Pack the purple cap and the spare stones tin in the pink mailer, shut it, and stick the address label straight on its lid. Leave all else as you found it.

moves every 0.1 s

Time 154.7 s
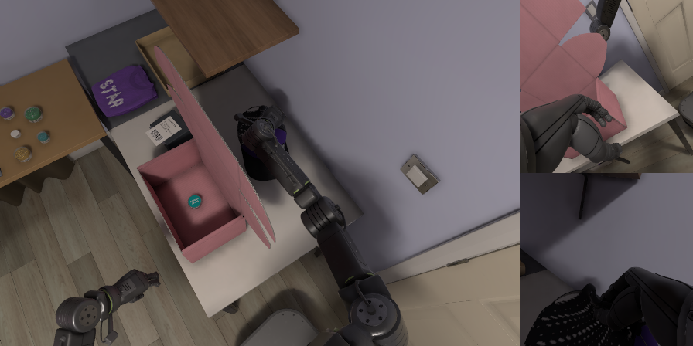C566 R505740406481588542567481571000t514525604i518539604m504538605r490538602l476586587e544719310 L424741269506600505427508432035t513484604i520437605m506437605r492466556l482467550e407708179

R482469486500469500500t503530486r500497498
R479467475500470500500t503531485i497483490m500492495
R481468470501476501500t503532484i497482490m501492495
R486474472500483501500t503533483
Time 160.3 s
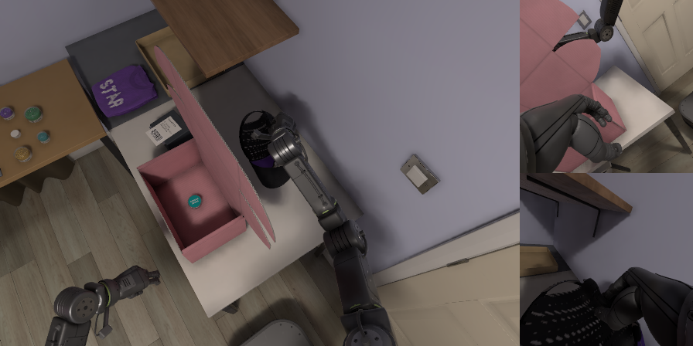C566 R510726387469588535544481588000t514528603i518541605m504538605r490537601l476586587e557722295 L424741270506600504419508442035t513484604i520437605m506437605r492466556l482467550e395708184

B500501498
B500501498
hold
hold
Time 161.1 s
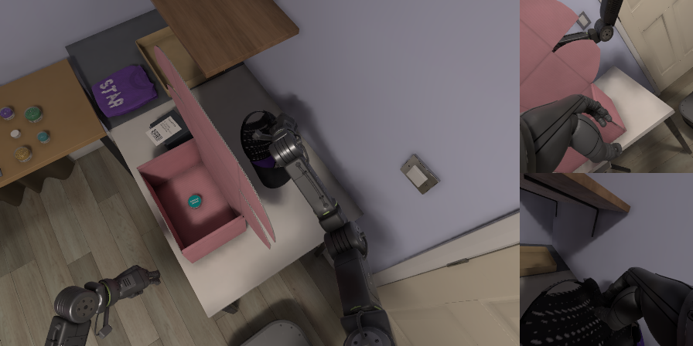C566 R511726386469588535544481588000t514529603i518541605m504538605r490537601l476586587e557722294 L424741271506600504418508443035t513484604i520437605m506437605r492466556l482467550e394708184

B500501498
B500502497
B500503497
B499503497
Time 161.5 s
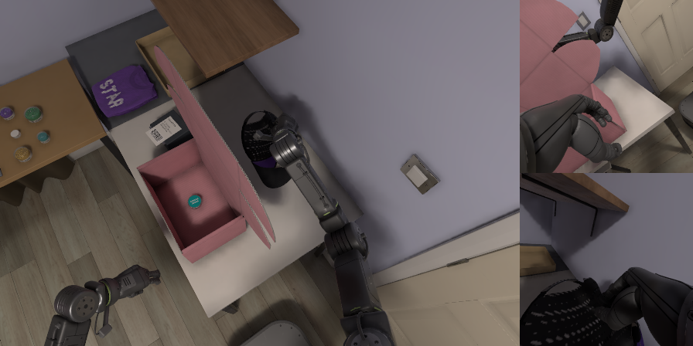C566 R512726386469588535545481587000t514529603i518541605m504538605r490537601l476586587e557722293 L424741271506600504418508443035t513484604i520437605m506437605r492466556l482467550e394708184

B499503497
B499503496
B500503496
B500504496
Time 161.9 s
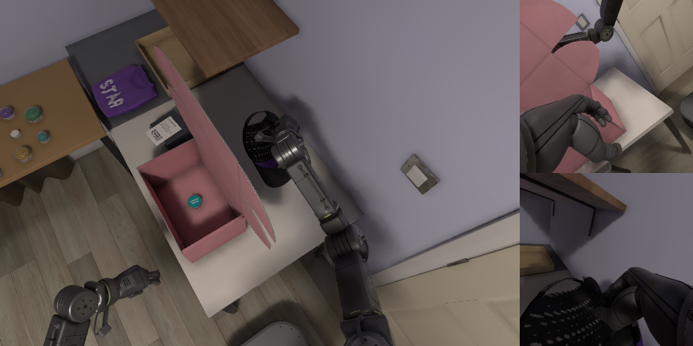C566 R513726385469588536546481587000t514529603i518541605m504538605r490538601l476586587e557722292 L424740271506600504417508444035t513484604i520437605m506437605r492466556l482467550e393708185

B500504495
B499504494
B499504494
B499505495
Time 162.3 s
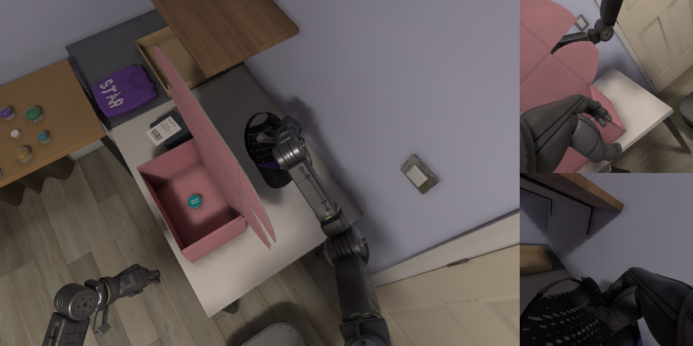C566 R515726384470588536547481586000t515528603i518541605m504538605r490538601l476586587e558722290 L424741271507600504416508446035t513484604i520437605m506437605r492466556l482467550e392708186

B499505494
B499505494
B499505494
B499506494
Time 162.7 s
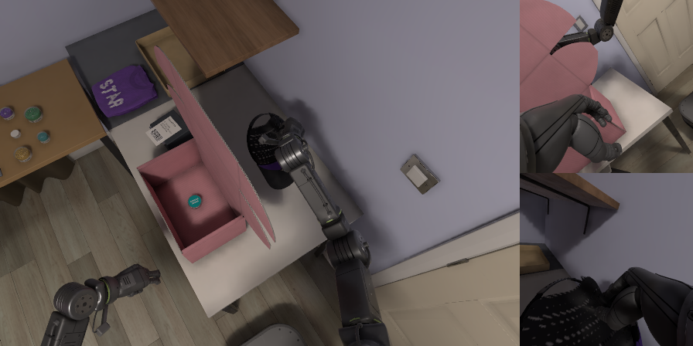C566 R517726382471588537549481585000t515529603i518542605m504538605r490538601l476586587e558722288 L424741271507600504416508447035t513484604i520437605m506437605r492466556l482467550e390708186

B499506493
B500506493
B500505493
B499505493
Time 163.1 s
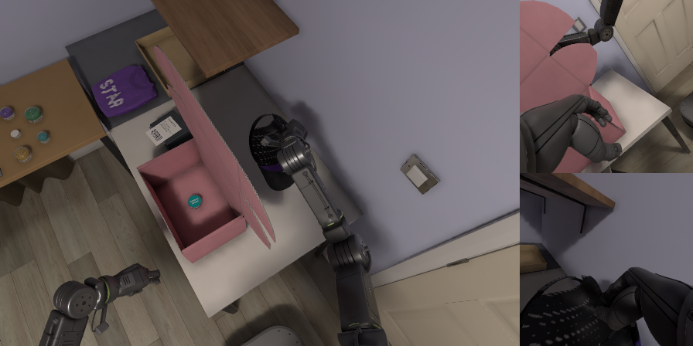C566 R519726381471588537551481584000t515529603i518542605m504538605r490538601l476586587e558722285 L423741271507600504414508449035t513484604i520437605m506437605r492466556l482467550e388708187

B499505493
B499506494
B499506494
B499505494
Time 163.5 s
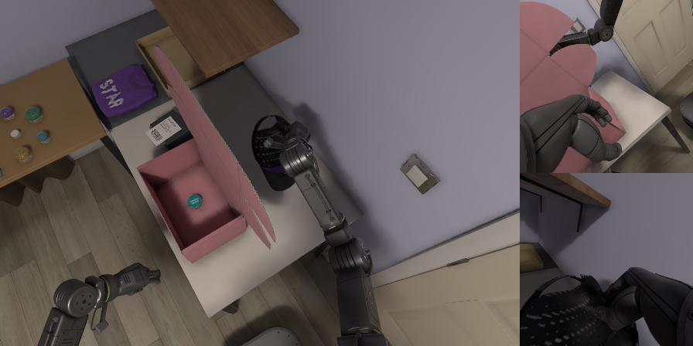C566 R521726379472588538552481583000t515529603i518542605m504538605r490538601l476586587e558722283 L424741272507600504413508450035t513484604i520437605m506437605r492466556l482467550e386708188

B499505493
B499505494
B500505494
B500504494
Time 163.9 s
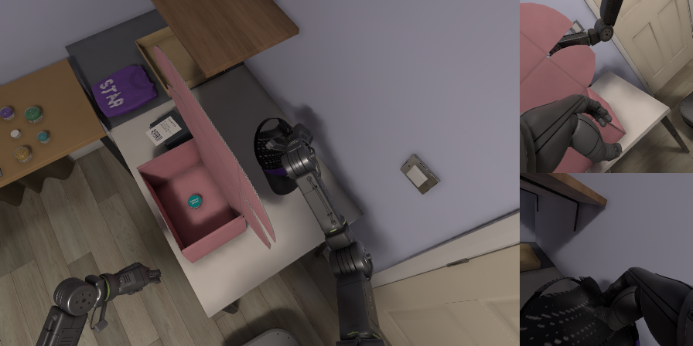C566 R523726378473588538554481582000t515529603i518541605m504538605r490537601l476586587e558722281 L424741272507600503413508452035t513484604i520437605m506437605r492466556l482467550e385708189

B499504494
B499504495
B499504496
B500504496
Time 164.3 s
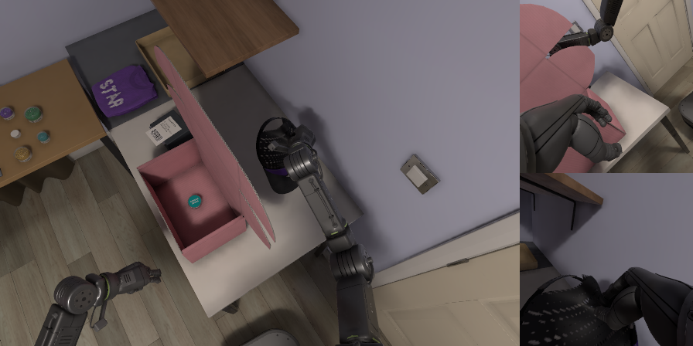C566 R525726376473588539555481581000t515528603i518541605m504538605r490537601l476586587e559722279 L424741272507600503412508453035t513484604i520437605m506437605r492466556l482467550e384708190

B500504496
B500503496
B499502497
B499502497
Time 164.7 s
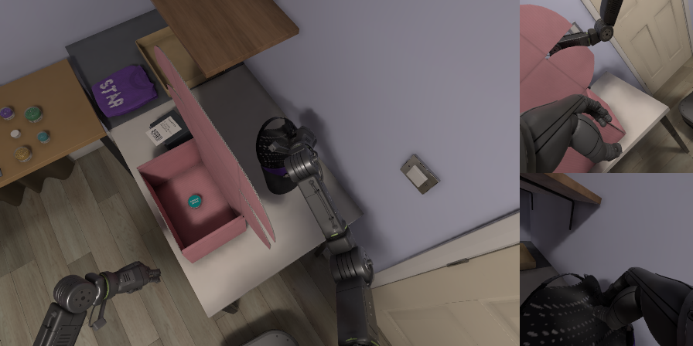C566 R526726375474588539556481581000t517528604i518541605m504536604r490536601l476586587e559722278 L423741273507600503411508454035t513484604i520437605m506437605r492466556l482467550e383708191

B500502497
B500502498
hold
B500501499
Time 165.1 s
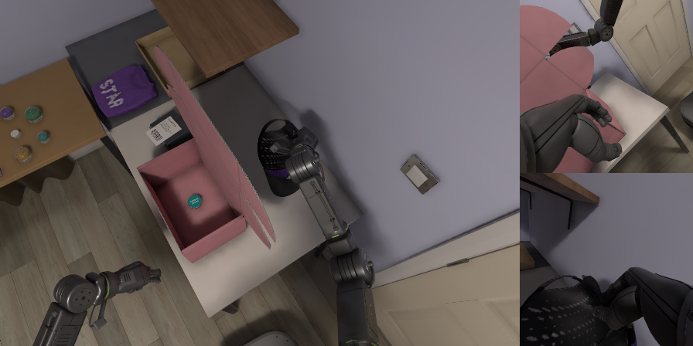C566 R526726375474588539556481580000t517528604i518541605m504536604r490536601l476586587e559722277 L423741273507600503411508455035t513484604i520437605m506437605r492466556l482467550e382708191

hold
B500501499
B499503497
B499505493
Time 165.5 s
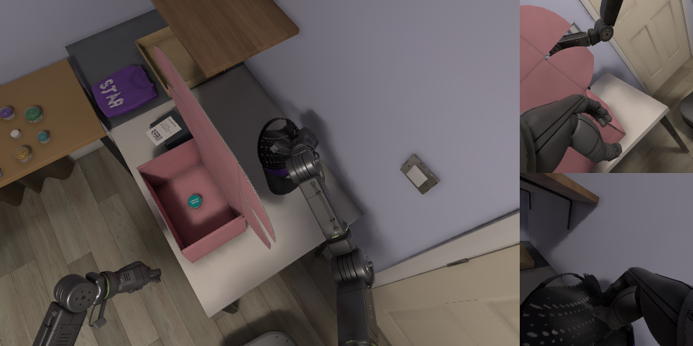C566 R527726375474588539557481580000t517528604i518541605m504536604r490536601l476586587e559722276 L424741273507600503411507455035t513484604i520437605m506437605r492466556l482467550e382708191

B499507492
B499506494
hold
B500500499
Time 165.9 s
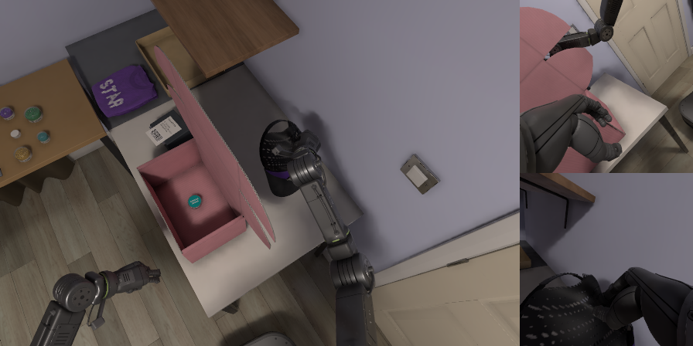C566 R528725372475588540558481579000t517528604i518541605m504536604r490536600l476586587e559722274 L423741272507600503410508457035t513484604i520437605m506437605r492466556l482467550e380708192

hold
B500500498
B500501498
B500502498
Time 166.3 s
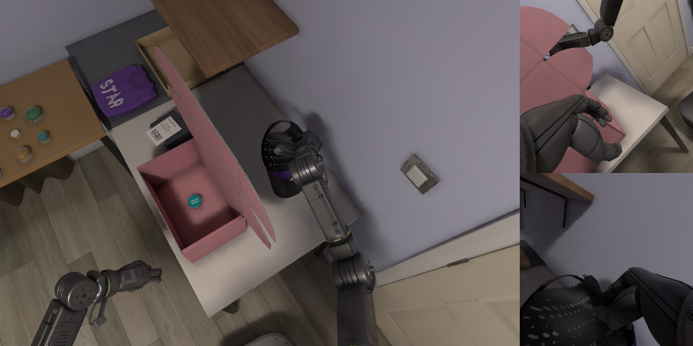C566 R530726373475588540558481579000t517528604i518542605m504536604r490536600l476586587e559722274 L424741273507600503410507457035t513484604i520437605m506437605r492466556l482467550e380708193

B500503498
B499503497
B499503497
B499503496
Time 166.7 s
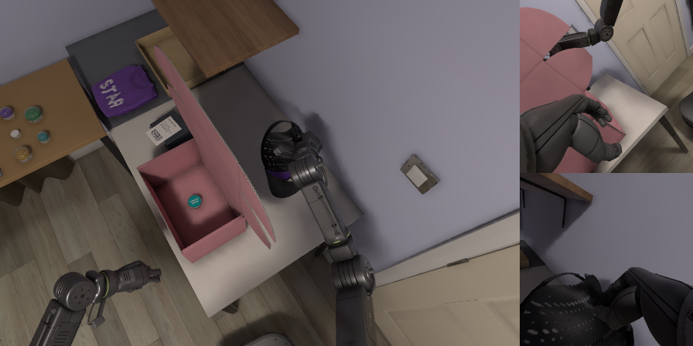C566 R530726372475588540559481578000t517529603i518542606m504536604r490536600l476586587e559722273 L423741273507600503410508458035t513484604i520437605m506437605r492466556l482467550e380708193

B500503496
B500503495
B500504495
B499504495
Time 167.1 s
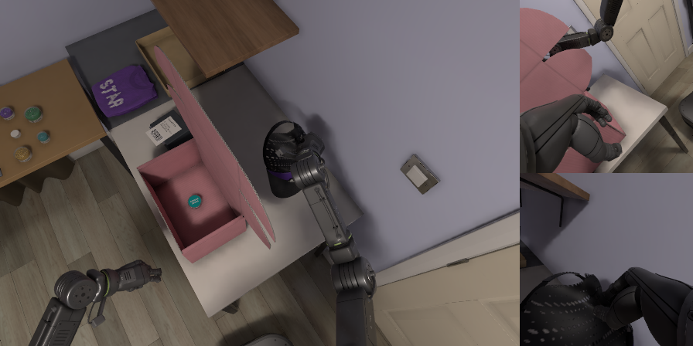C566 R531726371476588540560481578000t517529603i518542606m504536604r490536600l476586587e559722271 L424741273507600503409508459035t513484604i520437605m506437605r492466556l482467550e379708194

B499505495
B499505495
B499505494
B499505494
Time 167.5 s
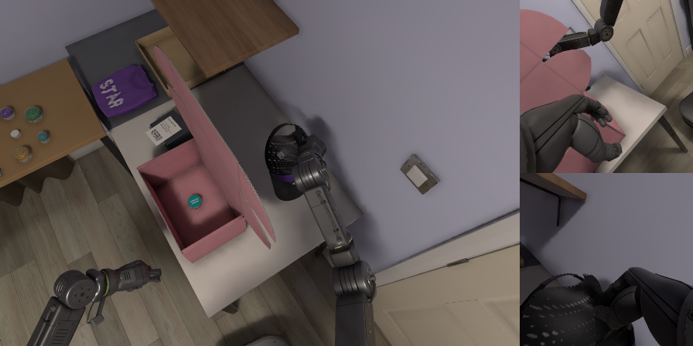C566 R533726369477588541561481577000t517529603i518542606m504536604r490536600l476586587e559722269 L423741273507600503408508461035t513484604i520437605m506437605r492466556l482467550e377708195

B499505494
B500505494
B500505493
B499505493
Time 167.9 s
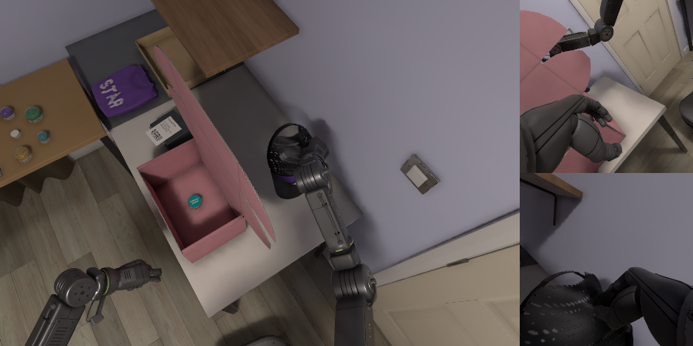C566 R534726367477588541563481576000t517529603i518542606m504536604r490536600l476586587e559722267 L424740274507600503408508462035t513484604i520437605m506437605r492466556l482467550e376708196

B499506493
B499506493
B499506493
B499505494
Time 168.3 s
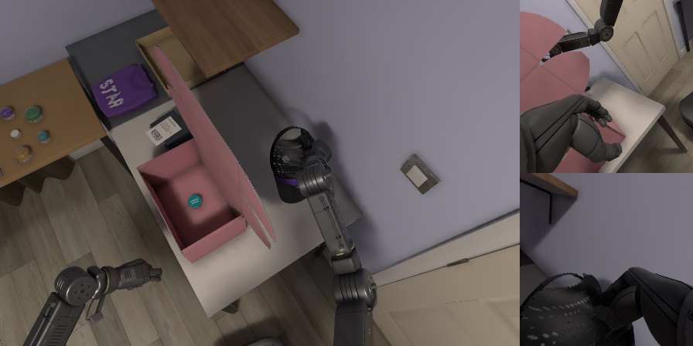C566 R536726365478588542564481574000t517529603i518542606m504536604r490536600l476586587e559722264 L424741274507600503407508464035t513484604i520437605m506437605r492466556l482467550e374708197

B499505494
B499505494
B499505493
B500505493
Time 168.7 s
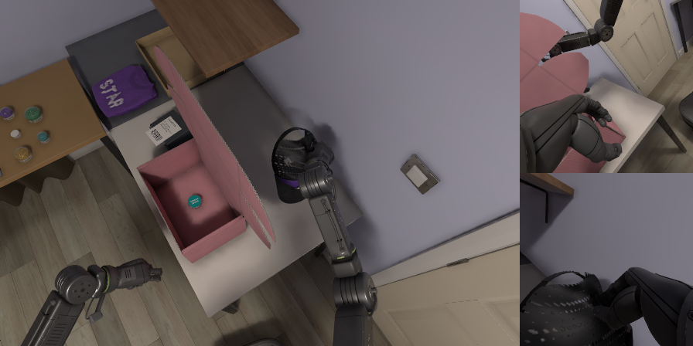C566 R538726363479588542566481573000t517529603i518542606m504536604r490536600l476586587e558722262 L424741274507600502406508466035t513484604i520437605m506437605r492466556l482467550e373708198

B500505494
B499505495
B499505495
B499505494
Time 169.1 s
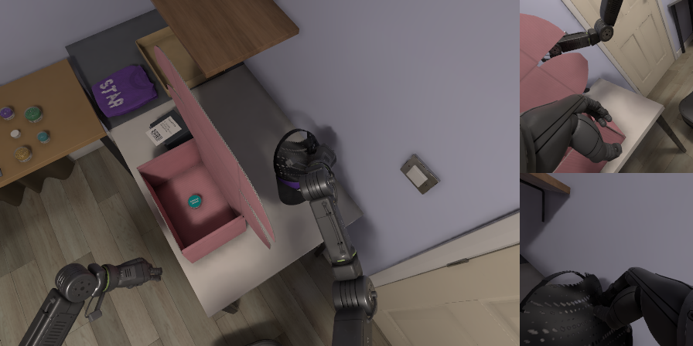C566 R540726362480588542567481572000t517529603i518542606m504536604r490536600l476586587e558722260 L424741275507600502406508468035t513484604i520437605m506437605r492466556l482467550e372708200

B499504494
B499504495
B500503496
B500503496
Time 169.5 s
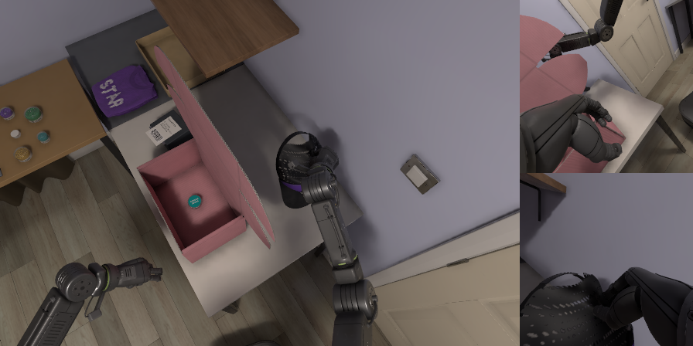C566 R541726360480588543568481571000t517529603i518542606m504536604r490536600l476586587e558722258 L424741275507600502405508469035t513484604i520437605m506437605r492466556l482467550e371708201

B500503496
B499503497
B499503497
hold
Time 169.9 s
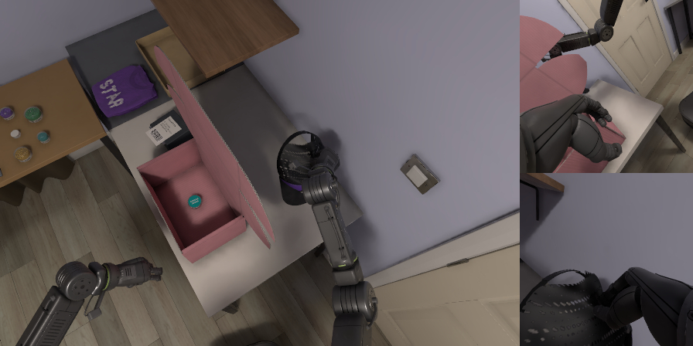C566 R542726359481588543569481570000t517529603i518542606m504536604r490536600l476586587e558722257 L424741275507600502405508470035t513484604i520437605m506437605r492466556l482467550e370708201

B500502498
hold
B500501498
hold
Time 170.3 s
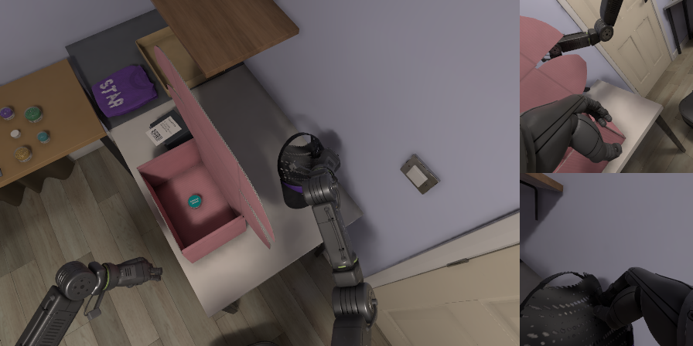C566 R542726359481588543569481570000t517529603i518542606m504536604r490536600l476586587e558722257 L424741275507600502405508471035t513484604i520437605m506437605r492466556l482467550e369708202

hold
B500502498
B499505494
B499507491
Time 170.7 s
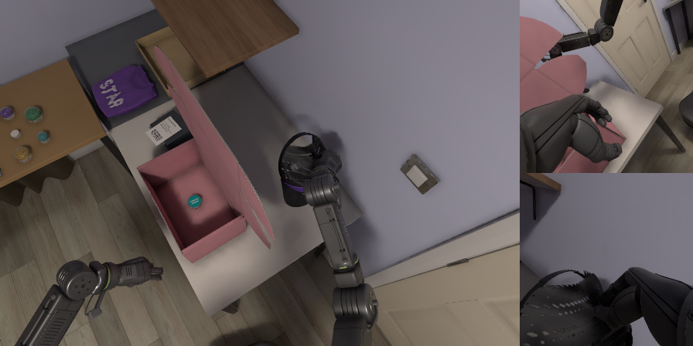C566 R544726358481588543570481569000t517528603i518542605m504536604r490536601l476586587e558722256 L424741275507600502404507471035t513484604i520437605m506437605r492466556l482467550e369708202

B499508491
B499506493
hold
hold
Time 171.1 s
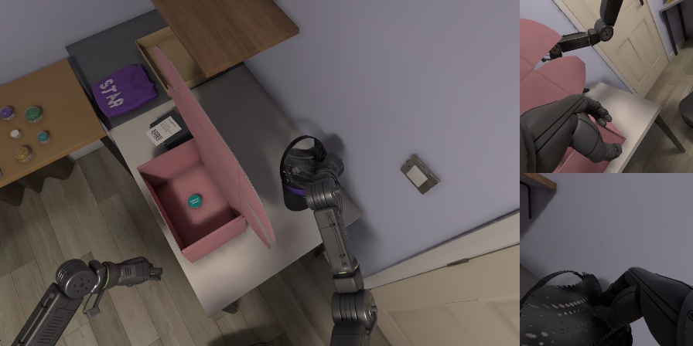C566 R545725355482588544571481568000t517528604i518542605m504536604r490536600l476586587e557722253 L423741275508600502404508473035t513484604i520437605m506437605r492466556l482467550e367708204

hold
B500501499
hold
B500502498
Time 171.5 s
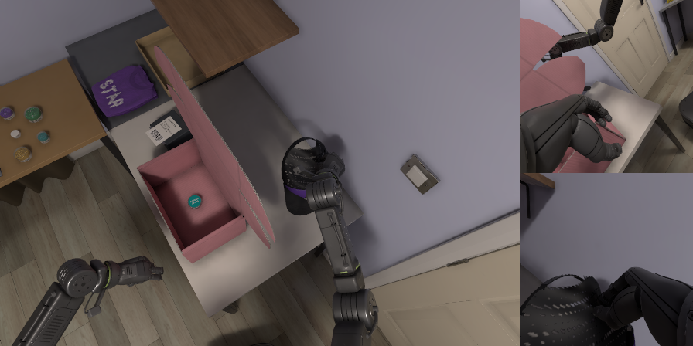C566 R545726355482588543571481568000t516528604i518542605m504536604r491536600l476586587e557722253 L424741275507600502404507474035t513484604i520437605m506437605r492466556l482467550e367708204

B500502497
B500503497
B499503497
B499503496
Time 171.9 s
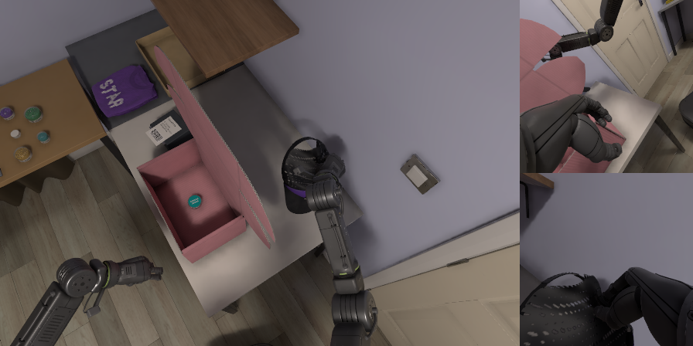C566 R546726355483588544572481567000t516528604i518542605m504536604r491536600l476586587e557722252 L424741276507600502404508474035t513484604i520437605m506437605r492466556l482467550e367708204

B499503496
B500504496
B500504495
B500504495
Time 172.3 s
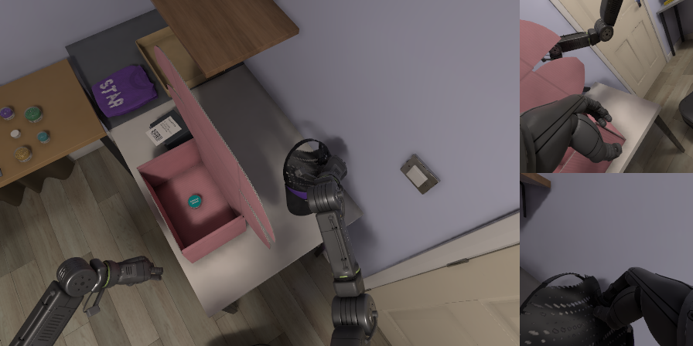C566 R547726353483588544573481566000t516528604i518542605m504536604r491536600l476586587e557722250 L424741276507600502403508476035t513484604i520437605m506437605r492466556l482467550e366708205

B499504495
B499505494
B499505494
B499505494
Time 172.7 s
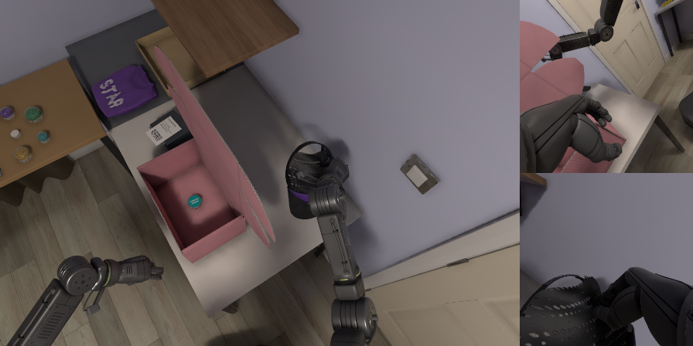C566 R548726351484588544574481565000t516528604i518542605m504536604r491535600l476586587e556722248 L424740276507600502403508477035t513484604i520437605m506437605r492466556l482467550e365708206

B499505494
B499505493
B499505493
B499505494
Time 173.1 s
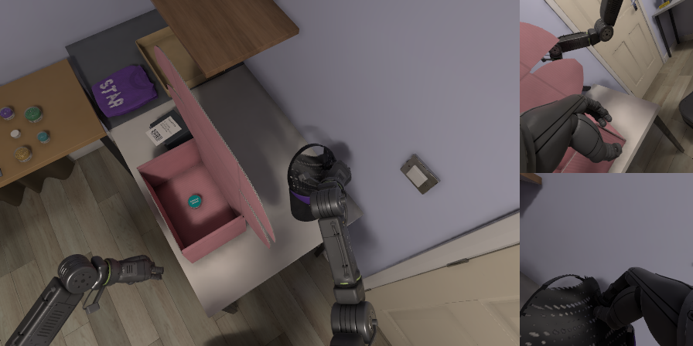C566 R550726349485588544575481563000t516528604i518542605m504536604r491535600l476586587e556722246 L424741276507600501403508479035t513484604i520437605m506437605r492466556l482467550e364708208

B500506494
B500506493
B499506493
B499505493
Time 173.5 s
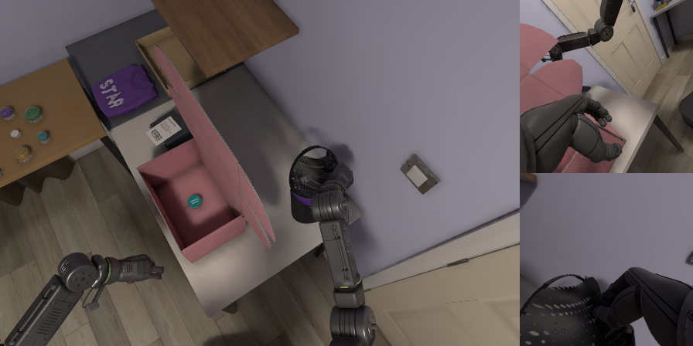C566 R551726347486588545576481562000t516528604i518542605m504536604r491535600l476586587e555722244 L424741277508600501402508481035t513484604i520437605m506437605r492466556l482467550e362708209

B499505494
B499505494
B499505494
B499505493
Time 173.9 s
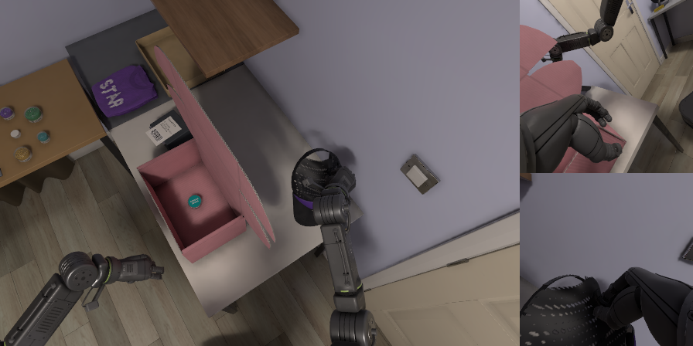C566 R553726344487588545577481560000t516528604i518541605m504536603r491535600l476586587e555722242 L424741277507600501402508483035t513484604i520437605m506437605r492466556l482467550e361708211

B499505494
B500505494
B500505494
B499505494
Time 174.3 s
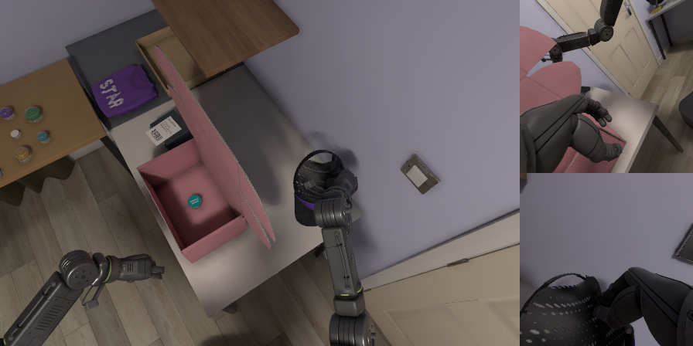C566 R554726342487588545578481559000t516528604i518542605m504536603r491535600l476586587e554722240 L424741277508600501401508485035t513484604i520437605m506437605r492466556l482467550e360708212

B499504495
B499504496
B500504496
B500503496
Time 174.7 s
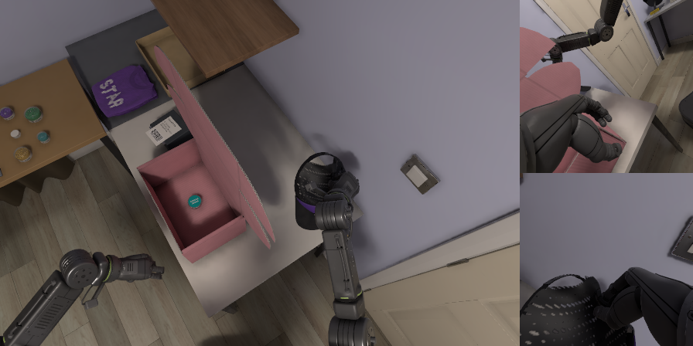C566 R555726341488588545579481558000t516528604i518542605m504536603r491535600l476586587e554722238 L424740277507600501401508486035t513484604i520437605m506437605r492466556l482467550e359708213

B500503496
B499503496
B499503497
B500502498
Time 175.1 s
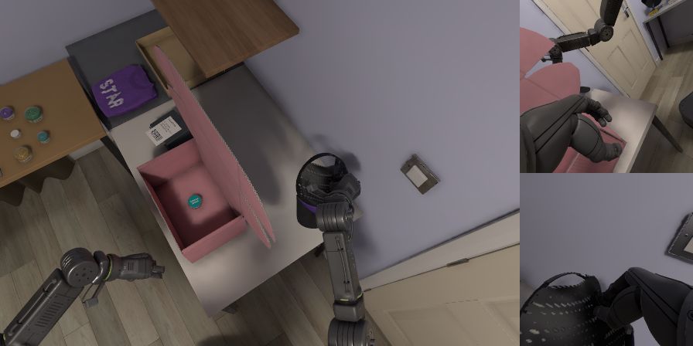C566 R555726340489588545580481557000t516528604i518542605m504536603r491535600l476586587e553722237 L424741277508600501401508487035t513484604i520437605m506437605r492466556l482467550e358708214

B500501498
B500501498
hold
hold
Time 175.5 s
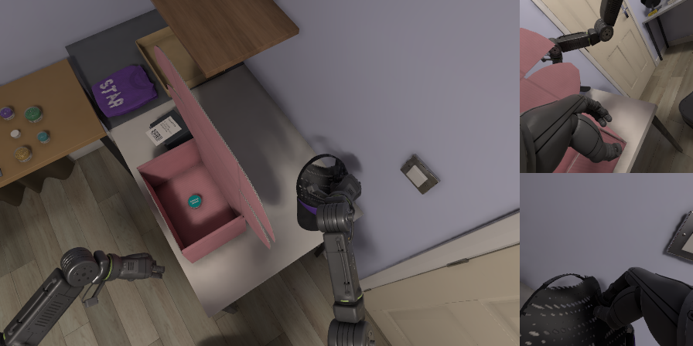C566 R556726339489588546580481557000t516528604i518542605m504536603r491535600l476586587e553722236 L424741278508600501401508488035t513484604i520437605m506437605r492466556l482467550e358708215

B500501499
B499502497
B499505494
B499507492
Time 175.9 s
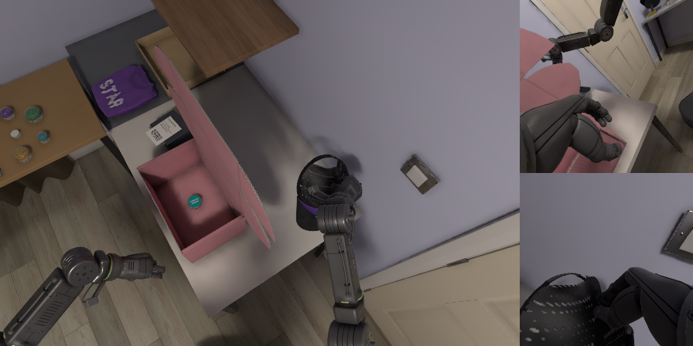C566 R557726338489588546581481556000t516528604i518542606m504536603r491535600l476586587e553722235 L425741278507600501401507488035t513484604i520437605m506437605r492466556l482467550e358708215

B499508491
B499506493
hold
B500501499
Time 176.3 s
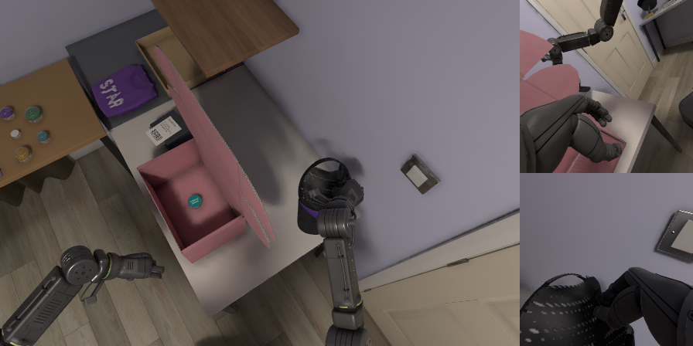C566 R557725336490588546582481554000t516528604i518542605m504536603r491535600l476586587e552722233 L424741278508600501401508490035t513484604i520437605m506437605r492466556l482467550e356708217

hold
B500500499
B500501498
hold
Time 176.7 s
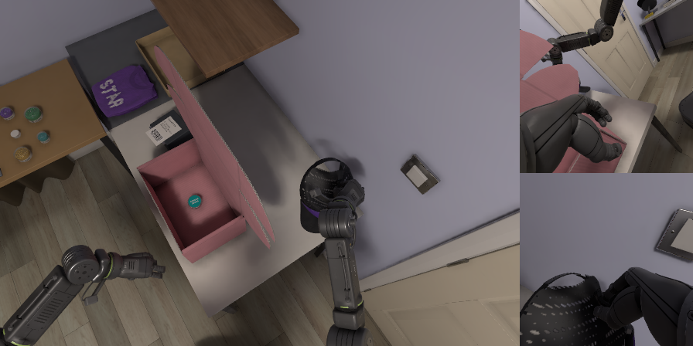C566 R558726335490588546582481554000t516529604i518542606m504536603r491535600l476586587e552722233 L425741278508600500401508491035t513484604i520437605m506437605r492466556l482467550e356708217

B499502498
B499502497
B500503496
B500503496
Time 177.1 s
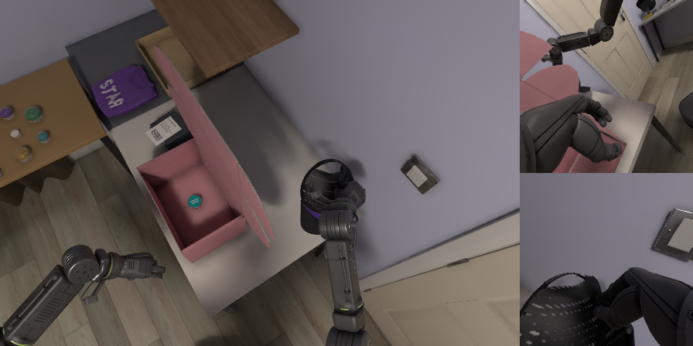C566 R558726334491588546582481554000t516528604i518542606m504536603r491535600l476586587e552722231 L425741278508600500401508491035t513484604i520437605m506437605r492466556l482467550e356708218

B499504496
B499504496
B500504496
B500504495
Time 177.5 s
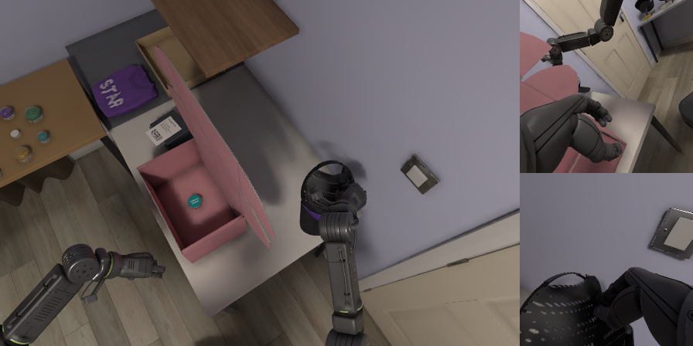C566 R559726333491588546583481553000t516528604i518542606m504536603r491535600l476586587e551722230 L425741278508600500401508493035t513484604i520437605m506437605r492466556l482467550e355708219

B499504495
B499504494
B499505494
B499505494
